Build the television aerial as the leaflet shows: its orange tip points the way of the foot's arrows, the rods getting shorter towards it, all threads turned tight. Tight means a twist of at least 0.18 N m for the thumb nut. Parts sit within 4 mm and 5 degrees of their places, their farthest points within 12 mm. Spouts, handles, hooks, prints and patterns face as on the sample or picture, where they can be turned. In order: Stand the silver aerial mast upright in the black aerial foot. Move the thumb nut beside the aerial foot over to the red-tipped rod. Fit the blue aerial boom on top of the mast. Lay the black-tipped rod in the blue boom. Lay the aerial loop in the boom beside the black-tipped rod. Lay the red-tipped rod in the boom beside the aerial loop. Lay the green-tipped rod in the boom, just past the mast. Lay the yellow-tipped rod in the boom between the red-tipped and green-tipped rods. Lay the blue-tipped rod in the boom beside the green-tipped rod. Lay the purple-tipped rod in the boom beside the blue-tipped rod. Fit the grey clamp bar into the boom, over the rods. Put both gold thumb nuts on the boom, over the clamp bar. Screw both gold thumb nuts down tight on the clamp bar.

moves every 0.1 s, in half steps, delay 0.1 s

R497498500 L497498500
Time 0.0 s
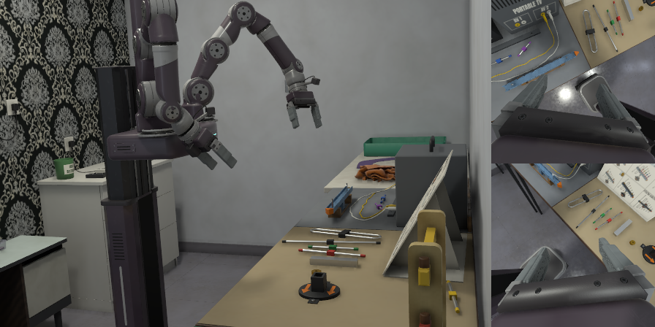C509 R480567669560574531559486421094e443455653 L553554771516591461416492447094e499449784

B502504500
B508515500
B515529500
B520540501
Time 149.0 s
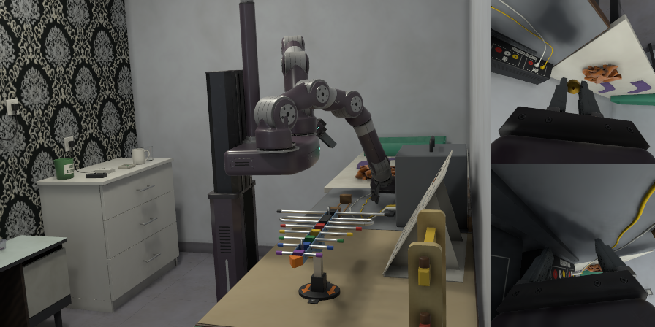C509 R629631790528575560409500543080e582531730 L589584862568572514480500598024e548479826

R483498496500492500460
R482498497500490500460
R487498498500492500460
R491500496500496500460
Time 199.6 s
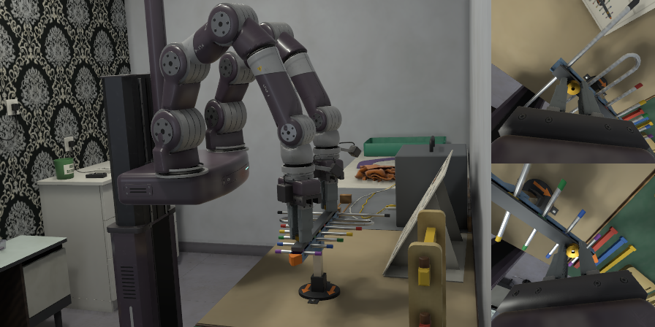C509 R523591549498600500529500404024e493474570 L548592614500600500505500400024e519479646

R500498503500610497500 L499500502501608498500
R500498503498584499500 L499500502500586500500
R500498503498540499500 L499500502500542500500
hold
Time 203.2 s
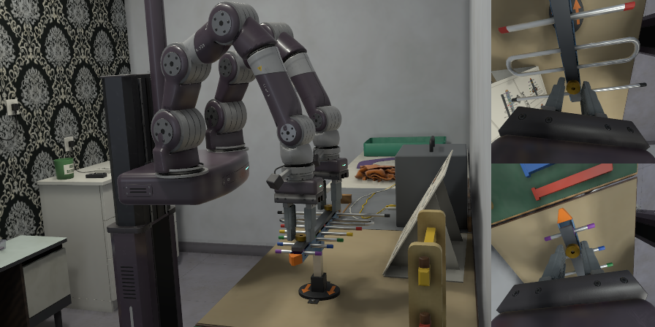C509 R523591549499600499403499526032e494474569 L548592614500600500412500548032e519479646

R498498503499438502500 L499498502500438500500
R498498503499478502500 L498498503500478500500
hold
hold
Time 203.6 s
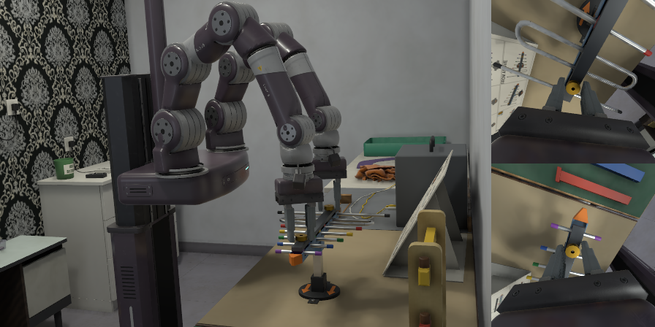C509 R523591549499600499401499488032e494474570 L548592614501600500401501511032e519479646

R499498502500500500468 L499500502500500500468
hold
hold
hold
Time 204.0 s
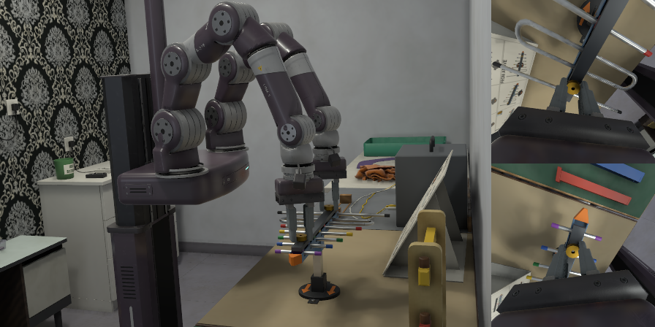C509 R523591549499600499401499488024e494474570 L548592614501600500401501511024e519479646

R499498502501508498500 L499498502500508500500
R499498502500546497500 L499498502500544500500
R499498502500584497500 L499500502500584500500
R500498503500602497500 L499500502500602500500
R500498503500606497500 L499500502500606500500
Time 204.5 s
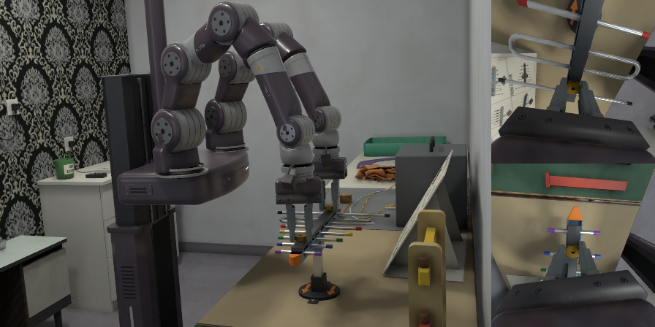C509 R523591549499600499404499530024e494474569 L548592614501600500414501551024e519479646

R499500502500606497500 L499500502500606500500
R499500502500606497500 L499500502500606500500
R500500503501606498500 L498500503500606500500
R500500503501606498500 L498500503503606500500
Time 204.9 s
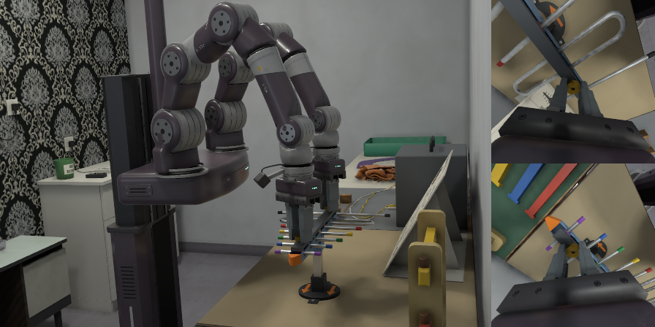C509 R523591549499600499454500589024e494474569 L548592614501600499476501597024e519479646

R499500502500606497500 L498500503501606498500
R499498502498606499500 L499500502500606500500
R499498502498606499500 L499500502500606500500
R500498503500606497500 L499500502501606498500
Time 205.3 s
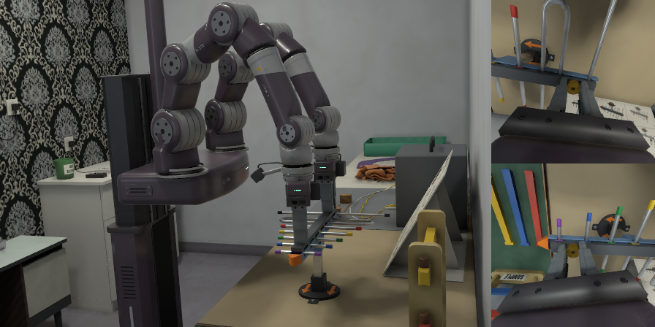C509 R523591549499600499532501595024e494474570 L548592614500600499553501585024e519480646

R499500502500606497500 L498500503501606498500
R499500502500606497500 L498500503501606498500
R500498503500606497500 L498500503501606498500
R500498503500606497500 L499500504501606498500
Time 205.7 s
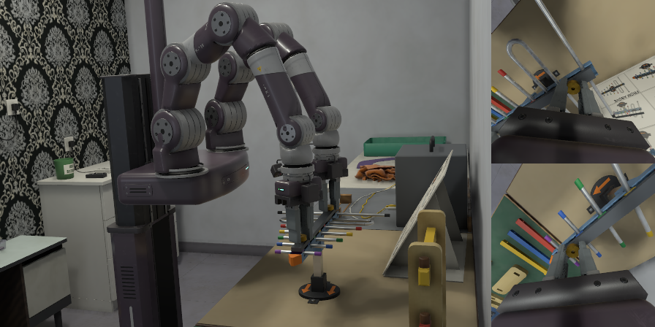C509 R523591548499600499590501544024e494474570 L548592614500600499598500522024e519480646

R499498502501608498500 L500500503501606498500
R498498503501604498500 L499500502501600498500
R499500504498578499500 L499500502501576498500
R500500503498552499500 L499500502501550498500
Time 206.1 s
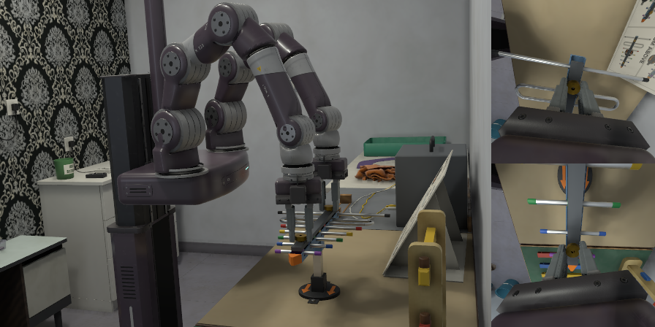C509 R523591549499600500596501471025e494474570 L548592614500600500586500450024e519480646

R499498502501538498500 L499500502500538500500
R499498502501536498500 L499500502500536500500
R499498502498538499500 L499498502500534500500
R499500502498536499500 L498498503500534500500
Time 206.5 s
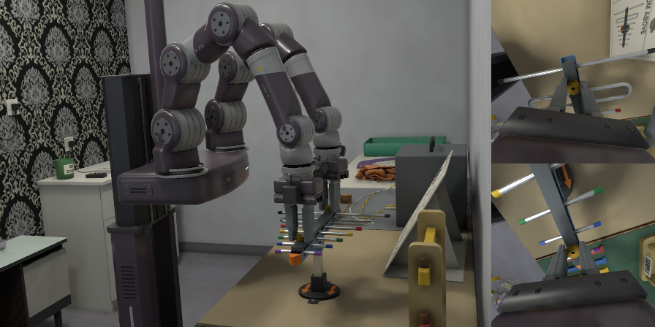C509 R523591549499600500583500444025e494474570 L548592614500600500568500426024e519480646

R499498502500532500500 L498498503500530500500
R499498502500526500500 L498500503500526500500
R499498502500524500500 L499500502500524500500
R499498502500524500500 L499500502500522500500
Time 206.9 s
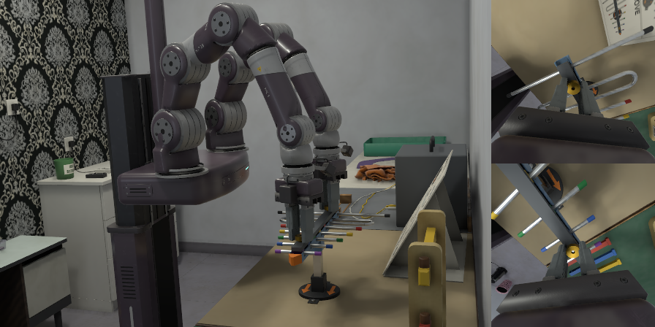C509 R523591549499600499569500427025e494474570 L548592614500600500550500413024e519480646

R499498502498524499500 L499498502500522500500
R499498502498526499500e498500503 L499498502500524500500e503496495
R499498502500536500500 L498498503500534500500
R500498503501542498500 L498500503500540500500
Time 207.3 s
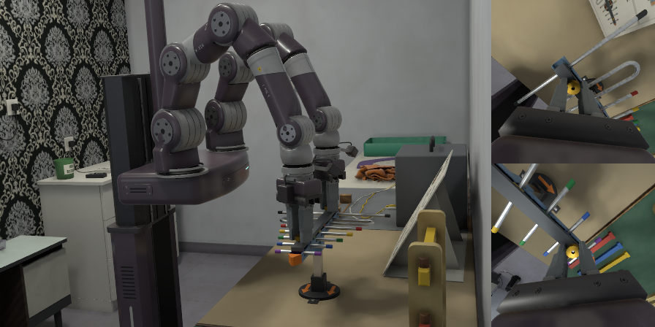C509 R523591549499600499554500416025e494474570 L548592614500600500533499406024e519479645

R499498502500530497500 L498500503500528500500
R499498502498514499500 L498500503500512500500
R499498502500506500500 L498498503500506500500
R499498502500506500500 L499498502500504500500
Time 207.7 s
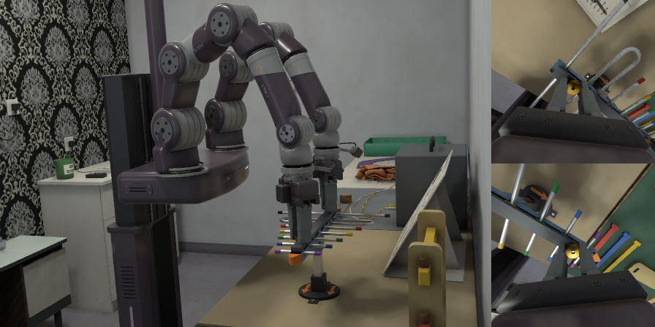C509 R523591549499600499538500407025e493474570 L548592614500600499516499401024e519479645

R499498502 L499498502500504500500
R499498502498504499500 L499500502500504500500
hold
R499498502500502500500
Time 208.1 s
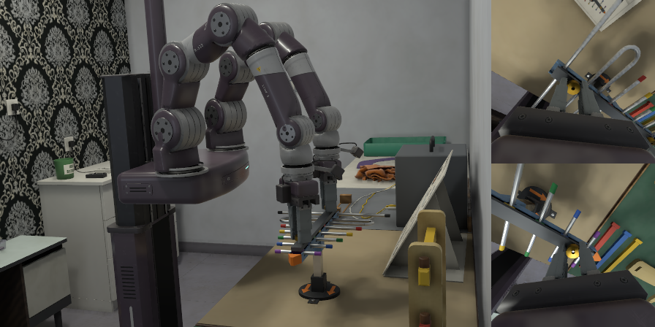C509 R523591549499600499535500406025e493474570 L548592614500600499513499401024e519479645

hold
hold
R499498502500508500500 L498498503501520498500
R499498502500518500500 L498498503501540498500
R499498502500524500500 L498500503500556500500
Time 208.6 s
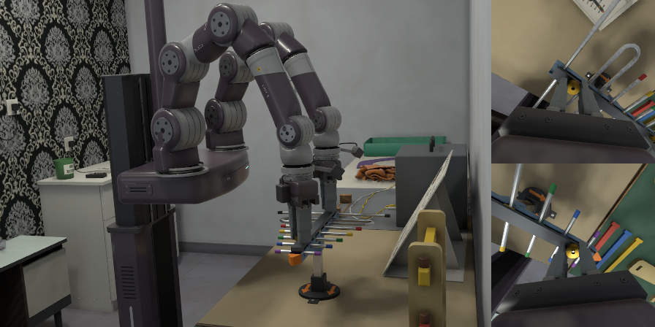C509 R523591549499600500531500405025e493474570 L548592614501600499503499400024e519479645

R499498502498526499500 L500500503502564501500
R499498502498524499500 L500500503503560500500
R499498502500520500500 L499498502501550498500
R500498503500516500500 L498498503500534500500
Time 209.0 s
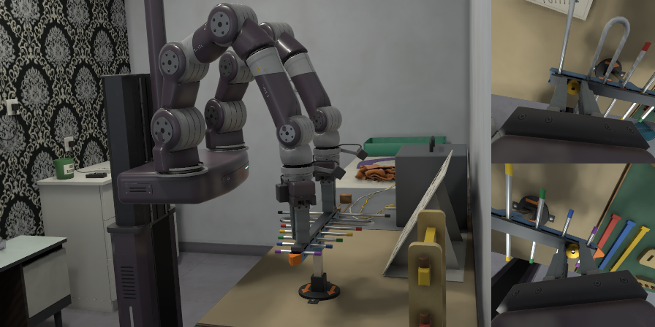C509 R523591549499600499514500401025e493474570 L548592614500600500460500408024e519479645

L498500503500520500500
R499498502498504499500
L498498503500502500500
hold
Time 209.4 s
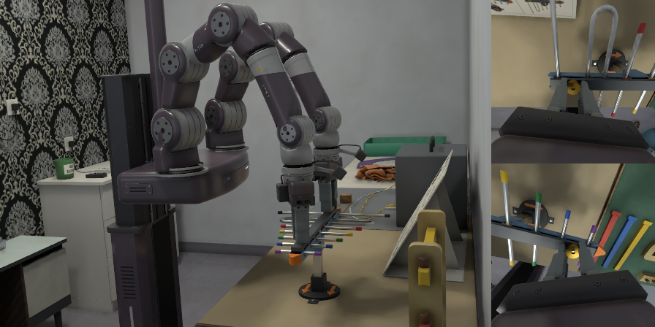C509 R523591549499600499509499400024e493474570 L548592614501600499448500414024e519479645

R499498502500502500500
hold
L499498502500500500510
L499498502500500500508
hold
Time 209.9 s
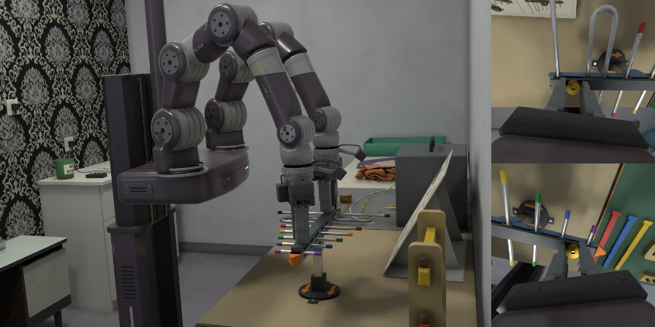C509 R523591549499600499508500400024e493474570 L548592614501600500448500414032e519479645

hold
L499500502500494500500
L499500502500456500500
L498498503500418500500
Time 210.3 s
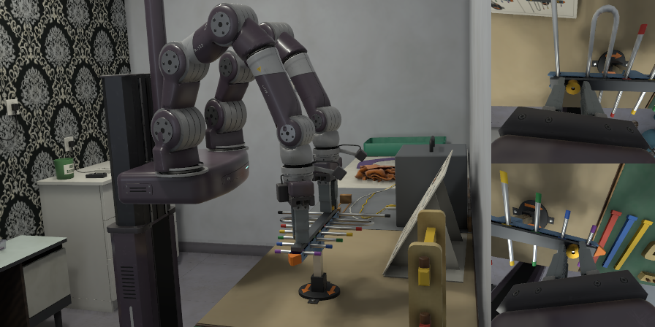C509 R523591549499600500508500400024e493474570 L548592614500600500460500408032e519479645

L499498504500400500500
L500498503499396502500
L499498502499394502500
L499498502500396500500
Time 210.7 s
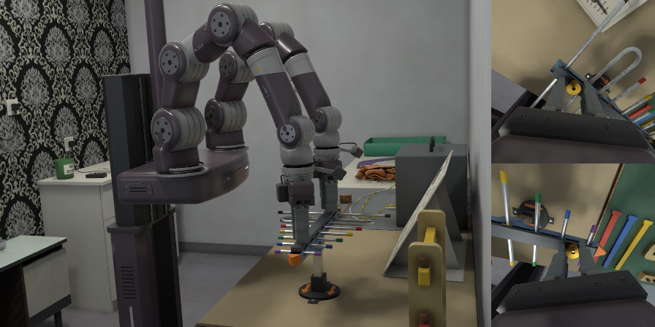C509 R523591549499600500508500400024e493474570 L548592614500600500536500407032e519479645

L499498502500396500500
L499498502500402500500
L499498502500438500500
hold
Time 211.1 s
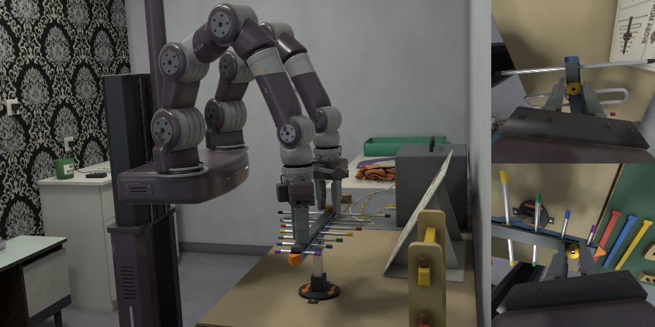C509 R523591549499600500508500400024e493474570 L548592614500600500585500447032e519479645

hold
hold
L498498503500500500468
hold
hold
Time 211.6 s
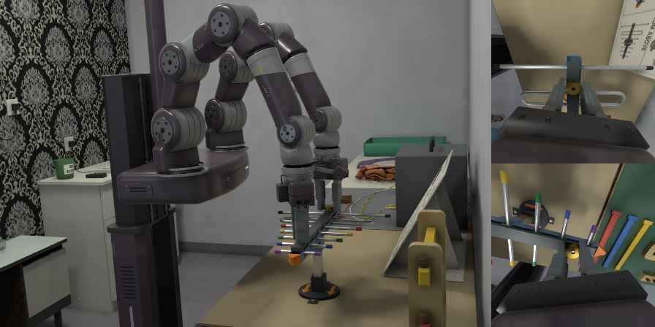C509 R523591549499600500508500400024e493474570 L548592614500600500586500448024e519479645

hold
L499500502500510500500
L499500502500528500500
L499500502500548500500
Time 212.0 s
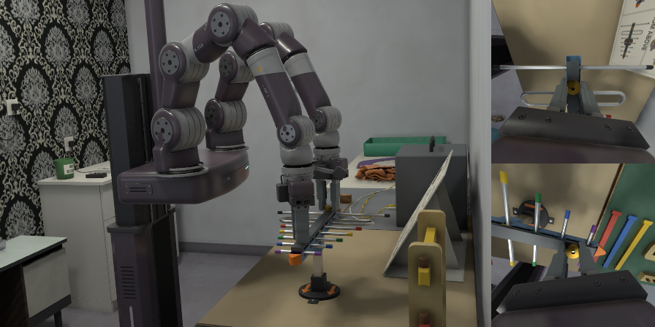C509 R523591549499600499508500400024e493474570 L548592614500600500583500443024e519479645

L499500502500562500500
L498500503500564500500
L498500503500556500500
L498500503500542500500
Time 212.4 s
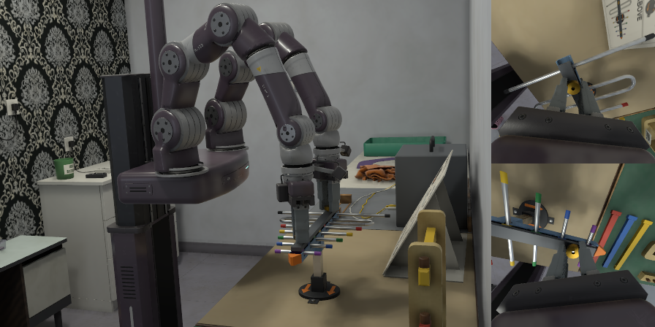C509 R523591549499600499508499400024e493474570 L548592614500600500547500412024e519479645

L498500503500526500500
L498500503500514500500
hold
hold
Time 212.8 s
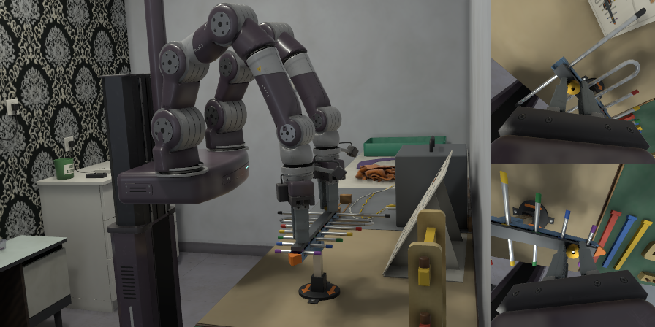C509 R523591549499600499508499400024e493474570 L548592614500600499535499406024e519479646

L499498502500520500500
L499498502500540500500
L499498502501556498500
L498500503501566498500
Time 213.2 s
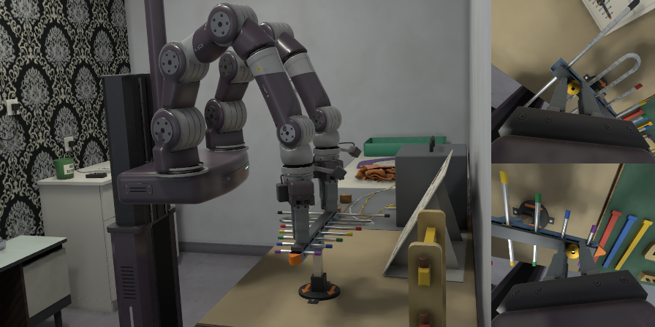C509 R523591549499600500508500400024e493474570 L548592614500600500517500401024e519479645

L498500503500562500500
L498500503500552500500
L499498502500536500500
L499498502500522500500
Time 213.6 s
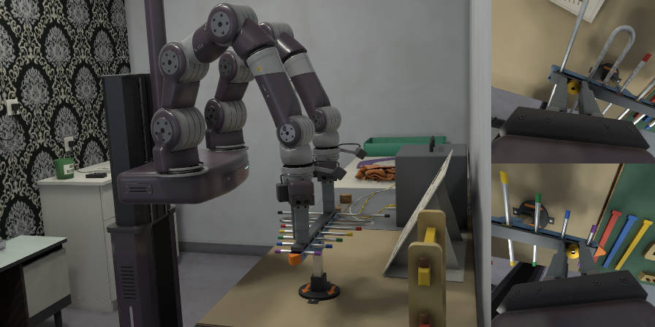C509 R523591549499600500508500400024e493474570 L548592614501600500476500403025e519479645

L500498503500510500500
hold
hold
L498500503500526500500
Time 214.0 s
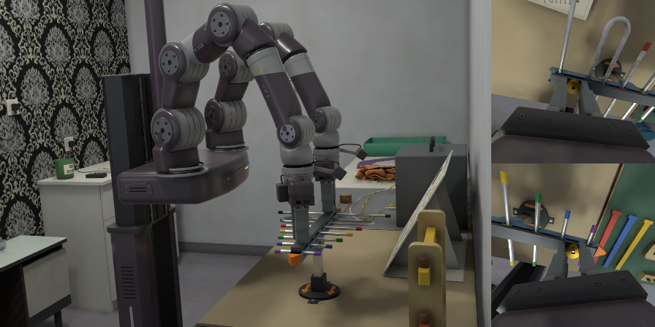C509 R523591549499600500508500400024e493474570 L548592614500600500470500405025e519479645

L498500503500546500500
L499498502500540500500
L499498502500522500500
L499498502500510500500
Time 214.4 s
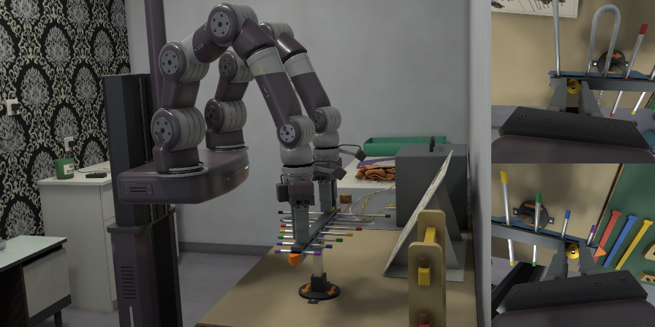C509 R523591549499600500508500400024e493474570 L548592614500600500447500415025e519479645

hold
hold
L499498502500500500510
L499498502500500500508
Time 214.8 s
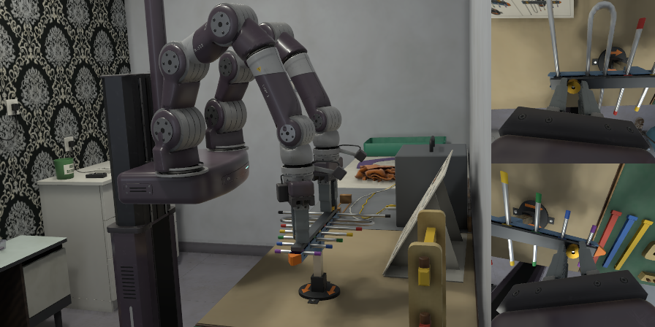C509 R523591549499600500508500400024e493474570 L548592614500600500445500417024e519479645

hold
hold
L499500502498494499500
L499500502498460499500
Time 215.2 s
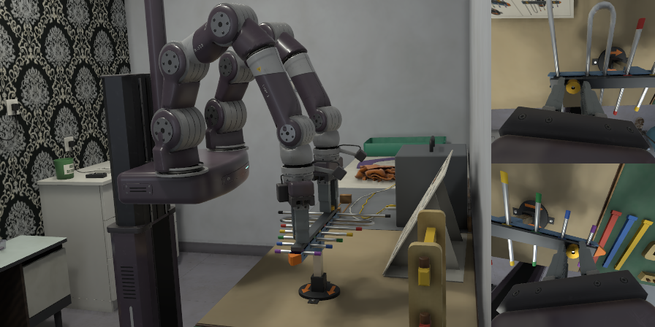C509 R523591549499600500508500400024e493474570 L548592614500600500445500416032e519479645

L500498503500426500500
L500498503500410500500
L498498503500408500500
L496498502500408500500
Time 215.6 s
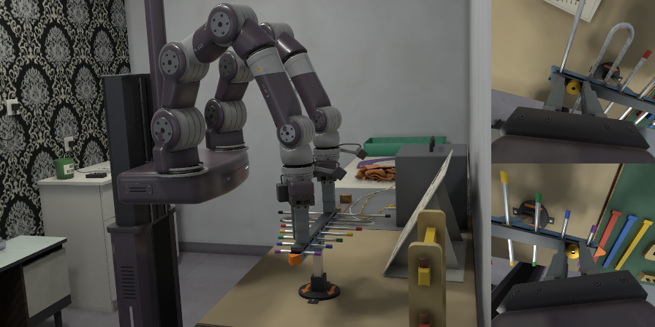C509 R523591549499600500508500400024e493474570 L548592614501600500496500400032e519479645

L499498502500414500500
L499498502499446502500
L499498502499480502500
hold
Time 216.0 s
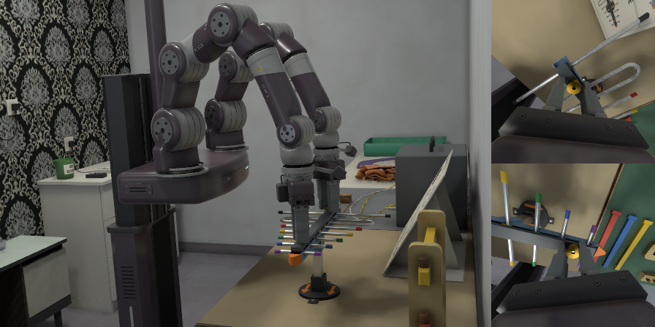C509 R523591549499600500508500400024e493474570 L548592614500600500544500410032e519479646

hold
L498498503500500500468
hold
hold
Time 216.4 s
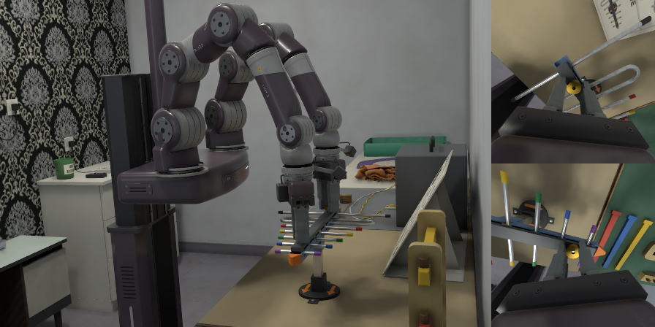C509 R523591549499600500508500400024e493474570 L548592614500600500545500411024e519479646

hold
L499498504501502498500
L499500504501512498500
L499500504500522500500
L498500503500522500500
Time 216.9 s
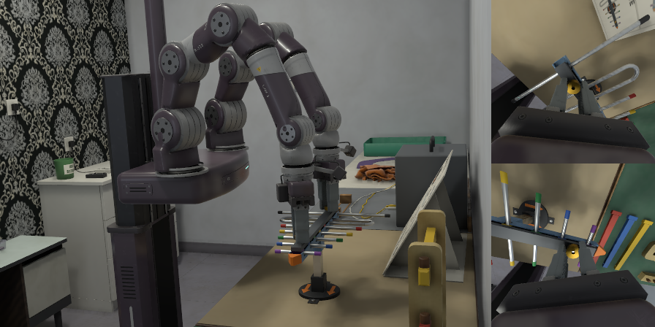C509 R523591549499600500508500400024e493474570 L548592614501600500540500408025e519479646

L498500503500516500500
L498500503500510500500
hold
hold
